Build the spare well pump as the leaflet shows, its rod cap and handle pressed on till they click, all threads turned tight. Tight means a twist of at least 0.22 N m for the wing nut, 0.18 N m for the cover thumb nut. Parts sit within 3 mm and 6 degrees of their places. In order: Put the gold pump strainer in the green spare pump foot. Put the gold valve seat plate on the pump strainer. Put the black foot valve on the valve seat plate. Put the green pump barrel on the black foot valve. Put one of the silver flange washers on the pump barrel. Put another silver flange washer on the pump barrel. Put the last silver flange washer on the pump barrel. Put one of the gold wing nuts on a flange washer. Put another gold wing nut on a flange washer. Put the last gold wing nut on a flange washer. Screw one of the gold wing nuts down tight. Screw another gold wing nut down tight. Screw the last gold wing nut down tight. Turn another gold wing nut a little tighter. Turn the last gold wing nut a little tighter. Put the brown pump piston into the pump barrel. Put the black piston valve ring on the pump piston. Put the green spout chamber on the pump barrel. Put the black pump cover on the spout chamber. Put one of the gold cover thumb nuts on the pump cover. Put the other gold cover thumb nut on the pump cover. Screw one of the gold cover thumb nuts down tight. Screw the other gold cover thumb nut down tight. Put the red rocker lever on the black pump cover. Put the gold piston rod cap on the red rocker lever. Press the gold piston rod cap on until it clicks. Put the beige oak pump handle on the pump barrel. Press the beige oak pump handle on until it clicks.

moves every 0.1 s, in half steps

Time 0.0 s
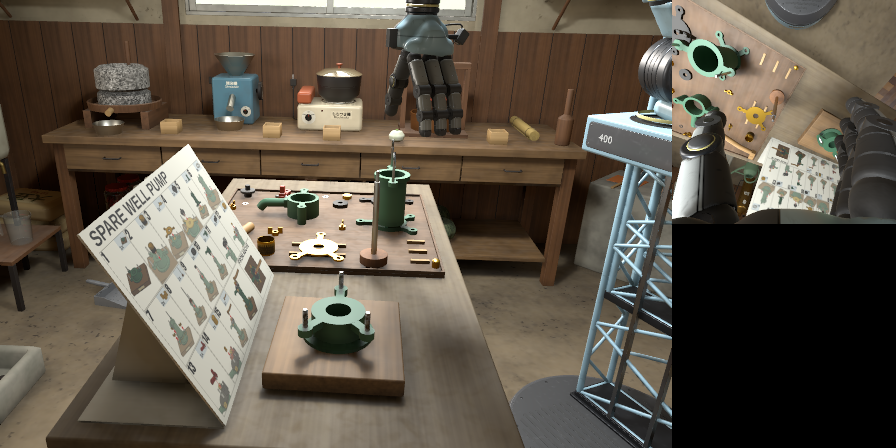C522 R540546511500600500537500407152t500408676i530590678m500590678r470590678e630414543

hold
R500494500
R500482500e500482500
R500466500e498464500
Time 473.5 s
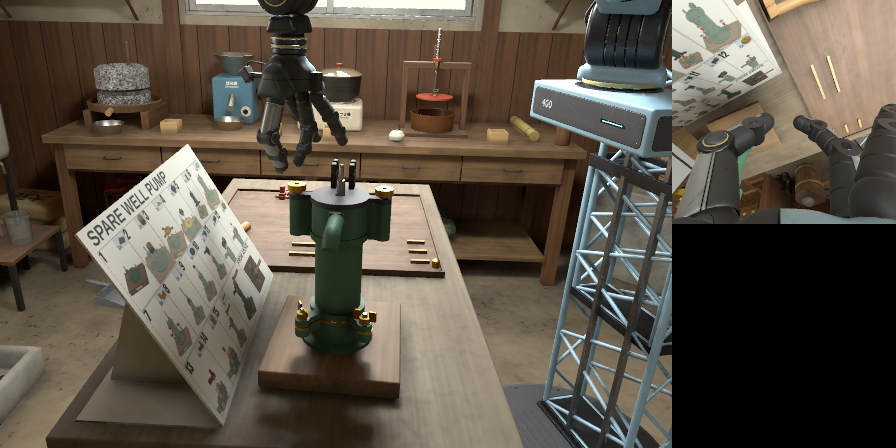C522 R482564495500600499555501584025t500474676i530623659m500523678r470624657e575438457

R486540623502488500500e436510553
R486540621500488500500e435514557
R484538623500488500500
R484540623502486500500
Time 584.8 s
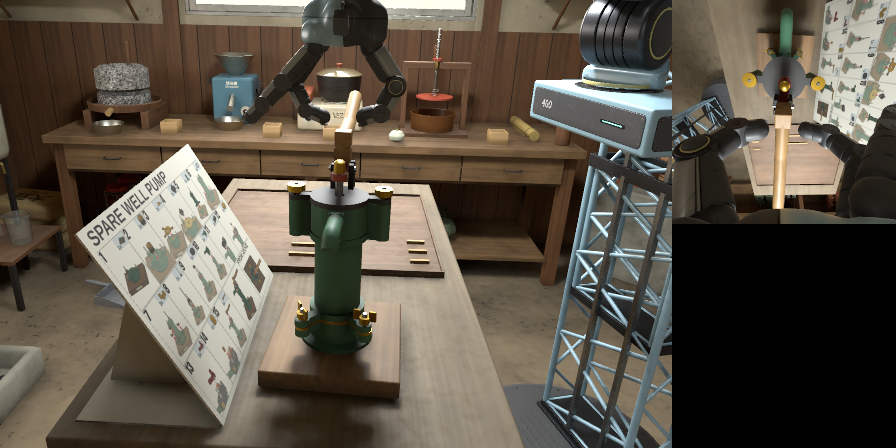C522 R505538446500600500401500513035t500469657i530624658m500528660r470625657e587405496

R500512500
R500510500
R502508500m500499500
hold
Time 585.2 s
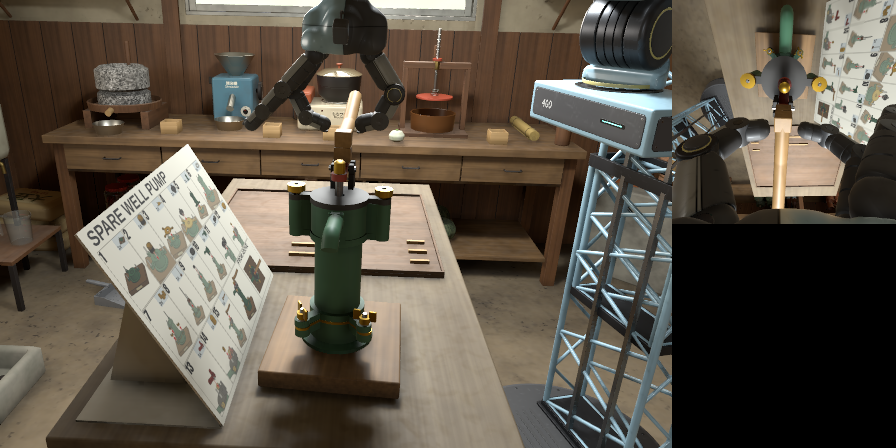C522 R505540446500600500401500513033t500471657i530624658m500527660r470625657e586406495

R500502500
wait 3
Rt500503500m500497500
Rt500505500m500495500
hold
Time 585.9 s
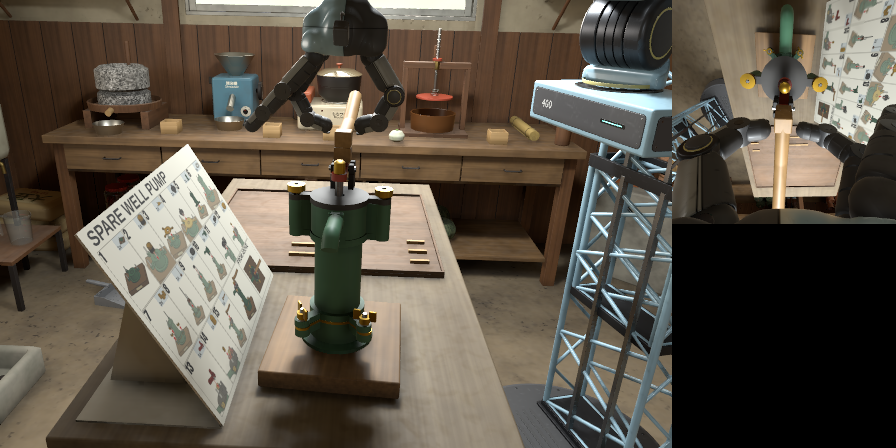C522 R505541446500600500401500513028t500473658i530624658m500524660r470625657e586406495

Rt500504500m500495500
Rm500495500
Rt500503500m500495500
Rt500503500m500495500
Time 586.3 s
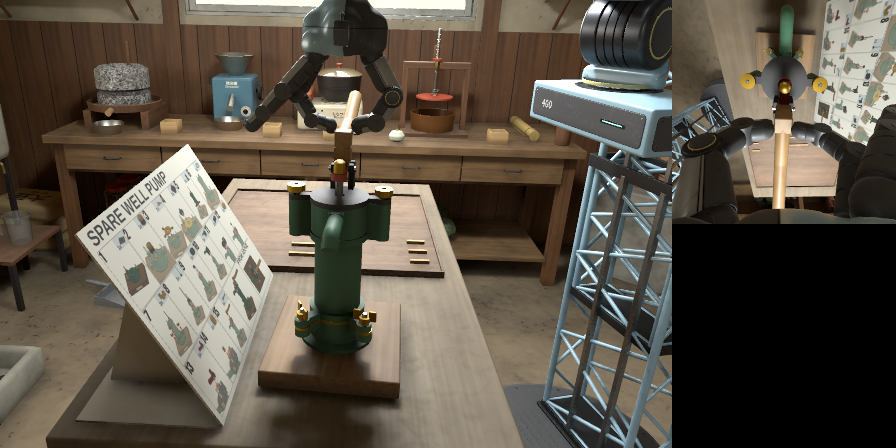C522 R505541446500600500401500513019t500476658i530624658m500519660r470625657e586406495

Rt500504500m500500501
Rt500501500m500501500
Rt500500499i500499501m500498499r500498501
Ri500498502m500497498r500497503
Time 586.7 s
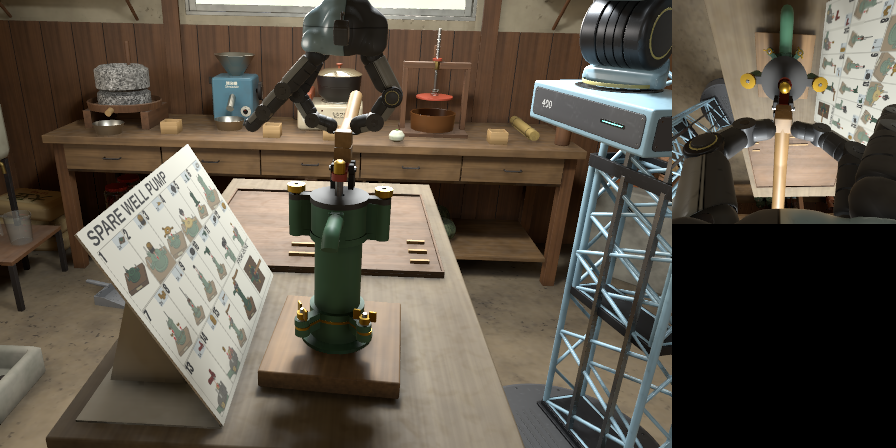C522 R505541446500600500401500513017t500478658i530624658m500518660r470623658e586406495

Ri500497503m500496499r500496503
Ri500497503r500494505
Rt500501500
Rr500496503
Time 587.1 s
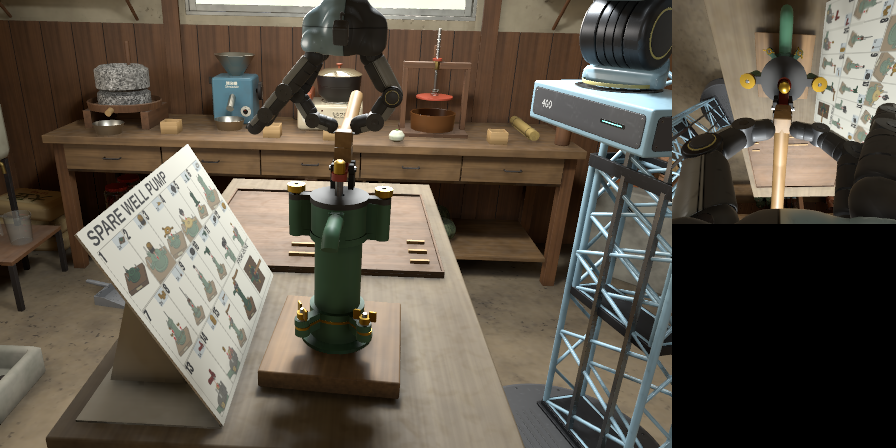C522 R505541446500600500401500513017t500477658i530620662m500517660r470618663e586406495

Rt500501500m500499500r500499500
Rt500500499i500502498m500500499r500502498
Rt500499500m500501500
Rt500498500r500503498
Rm500501500
Rt500498500m500502500
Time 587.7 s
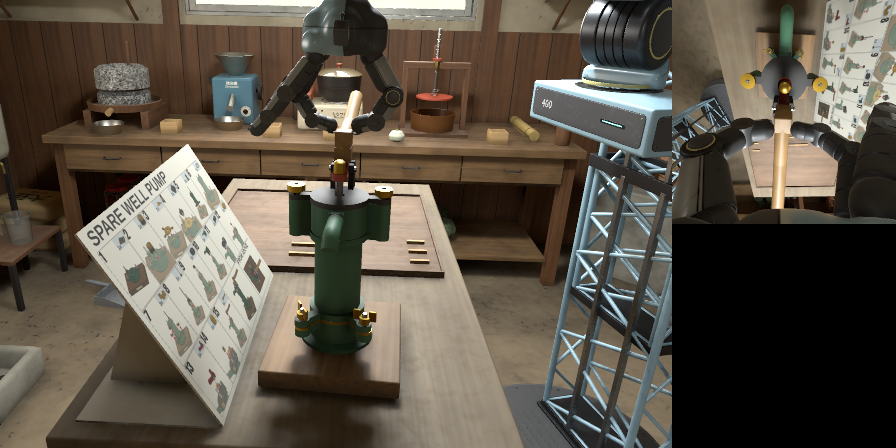C522 R505541446500600500401500513019t500476658i530617663m500518660r470620661e586406495

Rt500495500m500506500
Ri500506495m500508500r500502498
Rt500498500i500505496m500505500r500503497
Ri500505496r500504497
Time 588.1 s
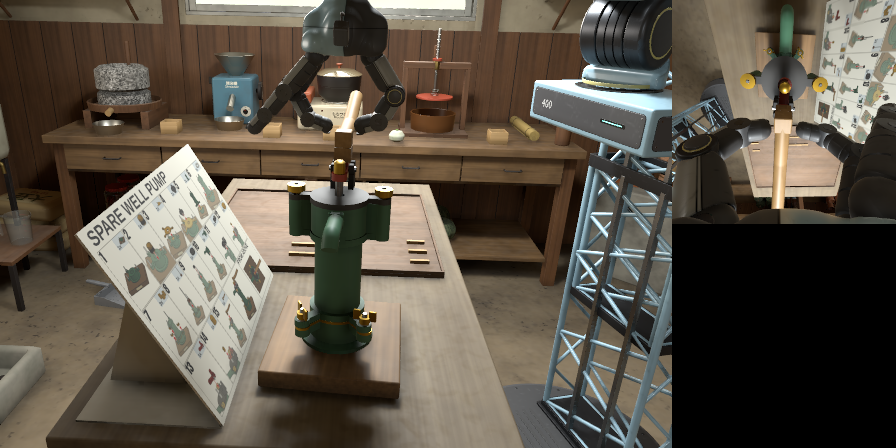C522 R505541446500600500401500513030t500472657i530621660m500525660r470622659e586406495

Ri500504497
Rr500501499
hold
Rr500501499
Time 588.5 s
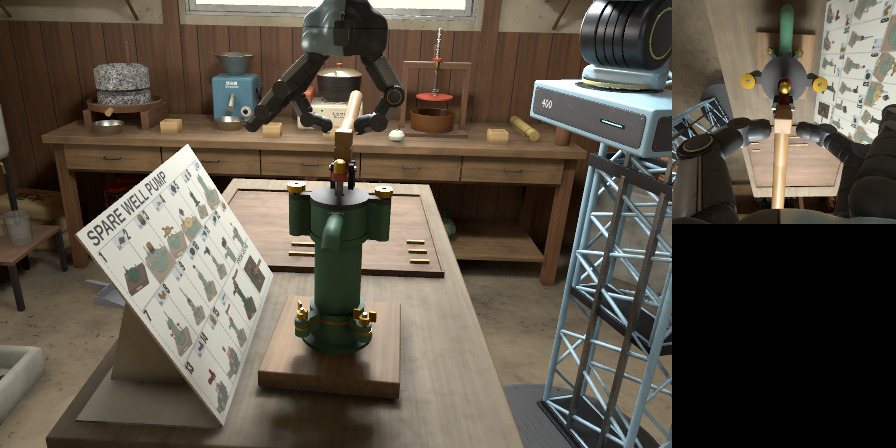C522 R505541446500600500401500513030t500472657i530624657m500525660r470621660e586406495

R500504500r500505496
R500508500r500505496
R500512500r500502498
R500512500
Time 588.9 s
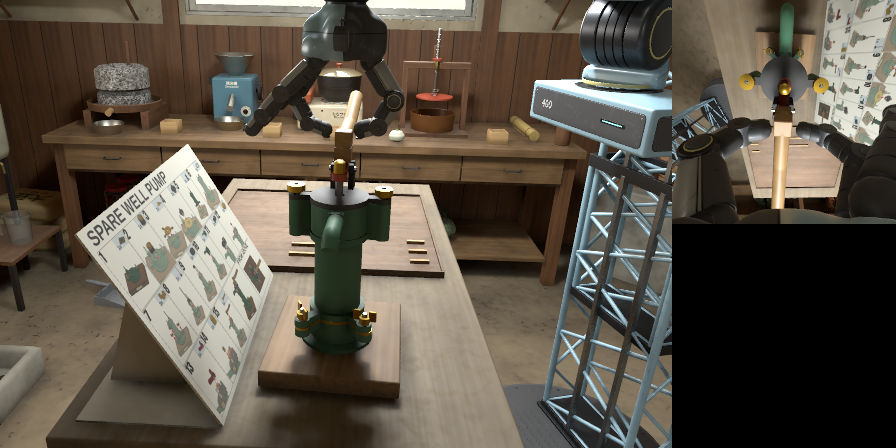C522 R505543446500600500401500513030t500472657i530624657m500525660r470624657e585406494

R500510502
R500506502r500502498
hold
R500502500
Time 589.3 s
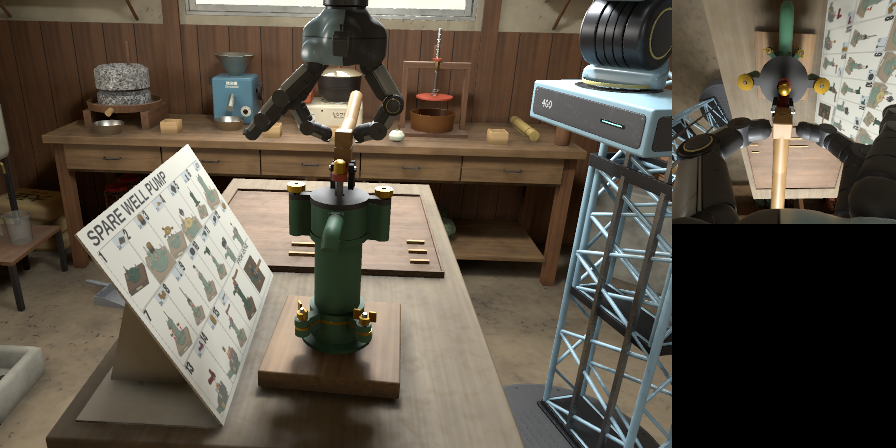C522 R505544447500600500401500513030t500472657i530624657m500525660r470623659e584407494

hold
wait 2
Rt500503500m500497500r500502498
Rt500505500m500495500
hold
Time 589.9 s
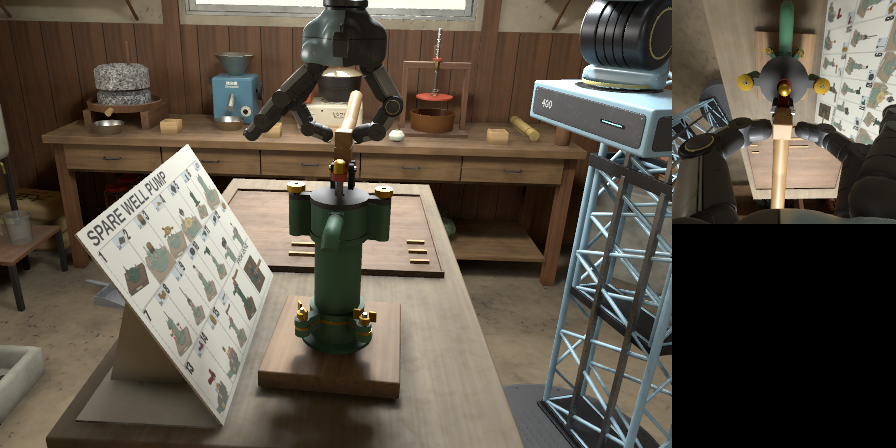C522 R505544446500600500401500513025t500474658i530624657m500523660r470622659e584407494

Rt500499500m500495500
Rm500495500
Rt500500499i500499501m500499499r500502498
Ri500496504r500499500
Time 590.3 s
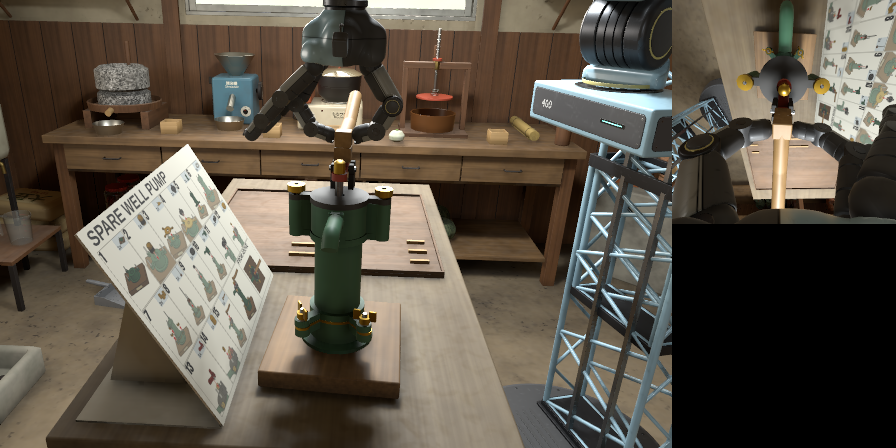C522 R505544446500600500401500513022t500474657i530624658m500519660r470621660e584407494

R502500500t500503500i500494505m500499499r500499501
Ri500495504
Rr500501499
Ri500497502
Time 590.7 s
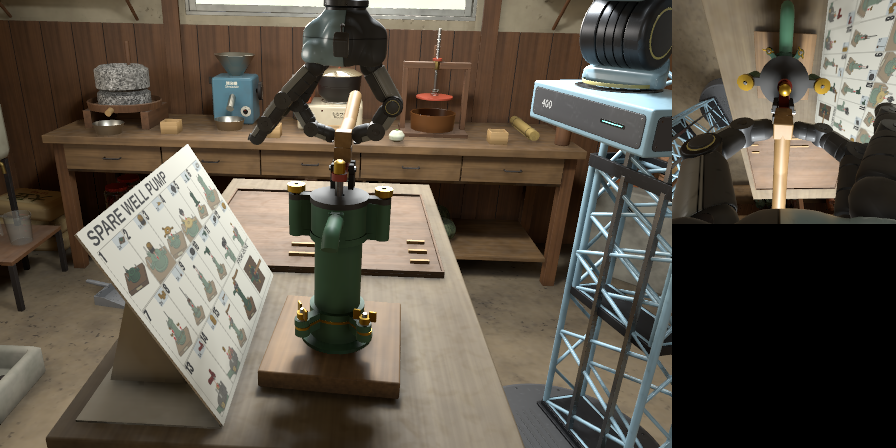C522 R505544446500600500401500513021t500476658i530618662m500520660r470619662e584407494

R500498500
R500496500r500498501
R500496500
R500494500r500497502
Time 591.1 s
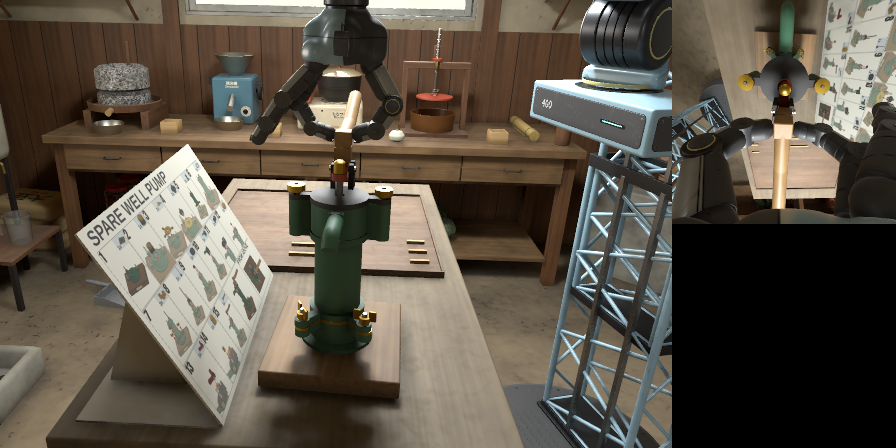C522 R505544446500600500401500513021t500476658i530616664m500520660r470617663e584407494

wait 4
Rt500501500m500499500
Rt500500501m500500501
Rt500499500m500501500
hold
Rt500498499m500501499
Rm500502500
Rt500495500i500501500m500505500r500501500
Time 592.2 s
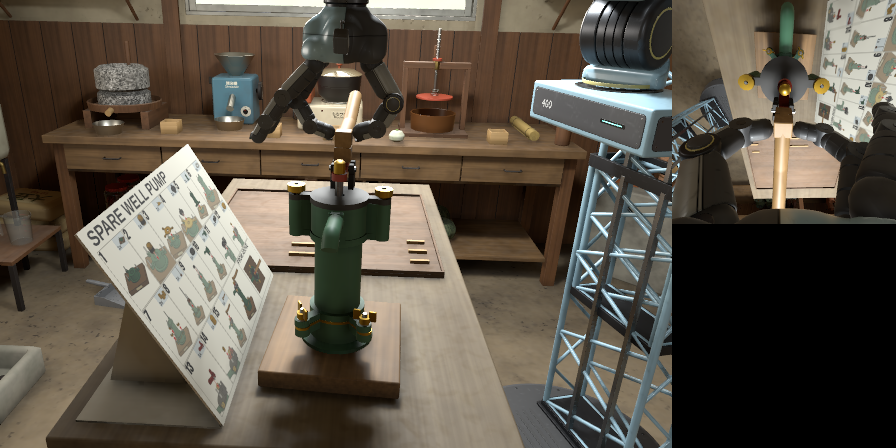C522 R505543446500600500401500513025t500474658i530616664m500522660r470616664e585406494

Rt500492500i500504497m500509500r500505497
Rt500490501i500506495m500511500r500506495
Rt500489506i500505496m500512505r500505496
Rt500489511i500505496m500511510r500505496
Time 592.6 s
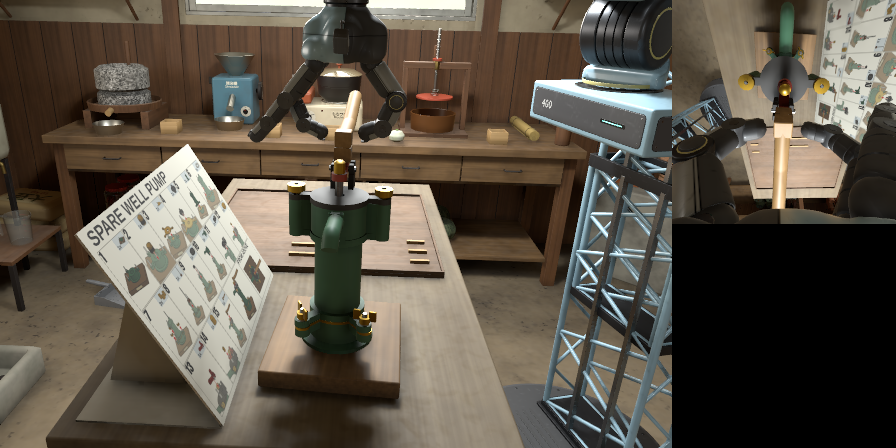C522 R505543446500600500401500513046t500464660i530619662m500534662r470620661e585406494

Rt500488514i500505496m500510513r500505496
Rt500489512i500503497m500510512
Rt500490508m500509508
hold
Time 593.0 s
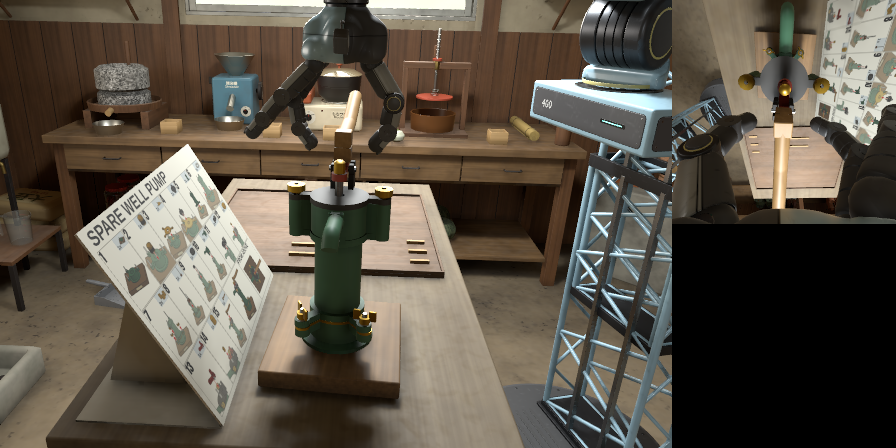C522 R505543446500600500401500513076t500449675i530624658m500548677r470624657e585406494

Rt500498500
Rt500500499
hold
hold
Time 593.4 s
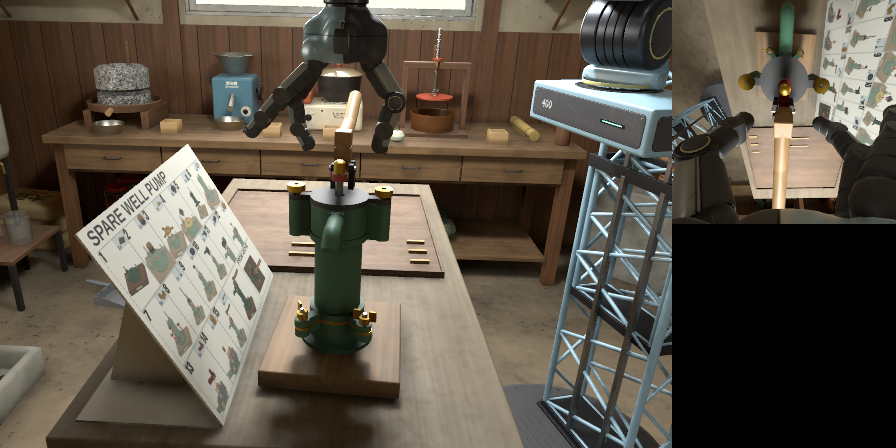C522 R505543446500600500401500513080t500447676i530625657m500551678r470625657e585406494

hold
R500494502
R500484502
R500474500
R500468500
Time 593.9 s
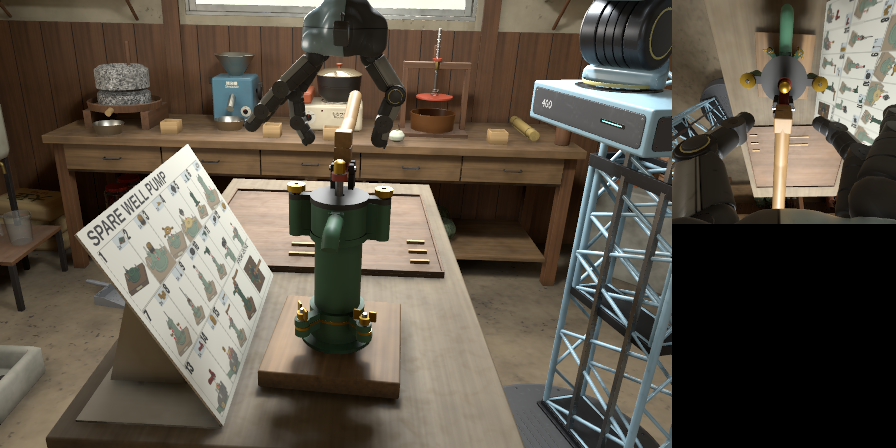C522 R505540446500600500401500513080t500447676i530625657m500551678r470625657e586405495

R500462500
R500456500
R500448500
R500438500
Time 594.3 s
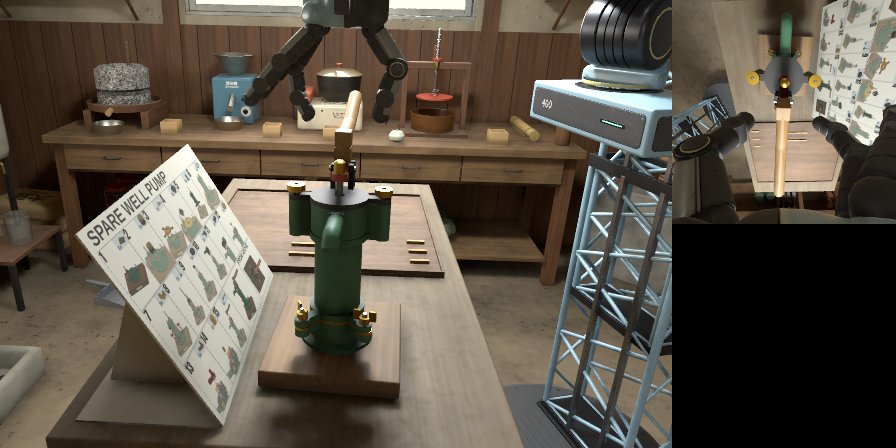C522 R505530446500600500401500513080t500447676i530625657m500551678r470625657e590403498

R500434500
R500436502
R500440500
R500448500
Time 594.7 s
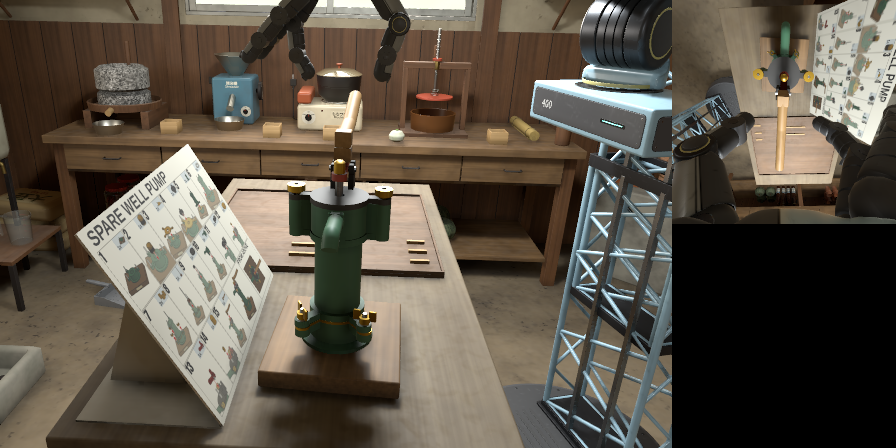C522 R505516446500600500401500513080t500447676i530625657m500551678r470625657e594399501

R500456500
R498462500
R500474500
R500488500
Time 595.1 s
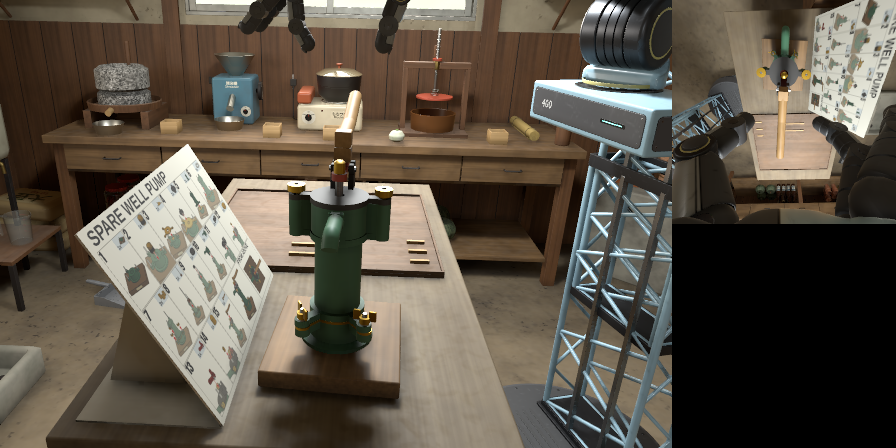C522 R505509446500600500401500513080t500447676i530625657m500551678r470625657e597398502

hold
hold
hold
hold
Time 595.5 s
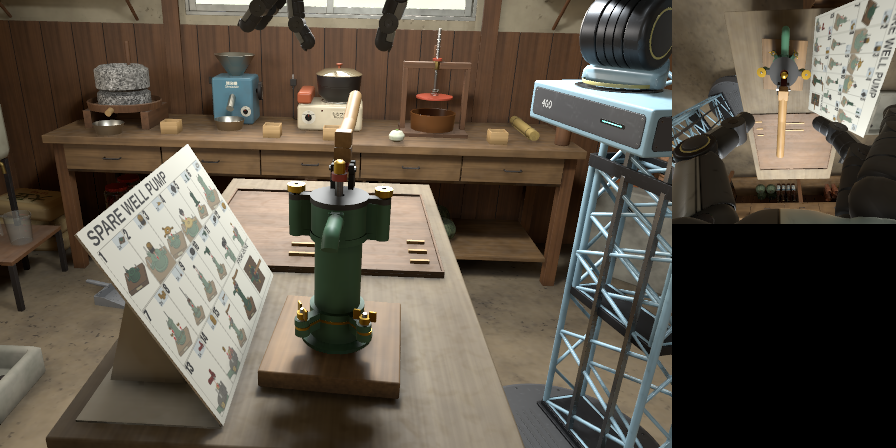C522 R505508446500600500401500513080t500447676i530625657m500551678r470625657e597398502

hold
hold
hold
hold
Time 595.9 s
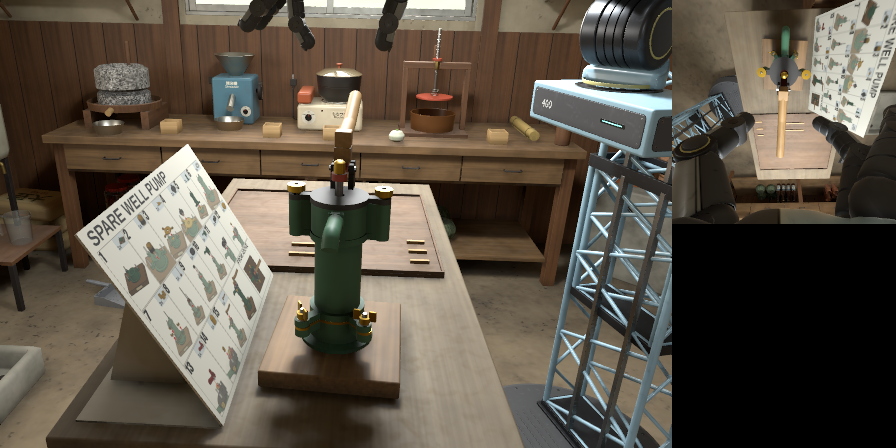C522 R505508446500600500401500513080t500447676i530625657m500551678r470625657e597398502

hold
hold
hold
hold
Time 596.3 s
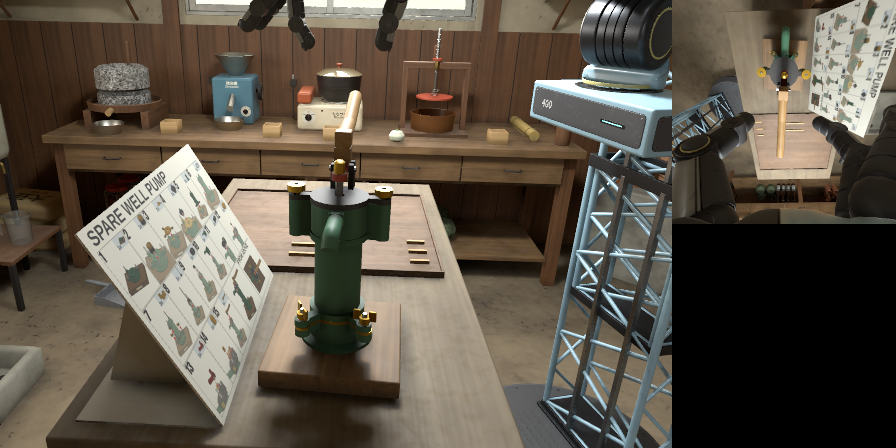C522 R505508446500600500401500513080t500447676i530625657m500551678r470625657e597398502

done
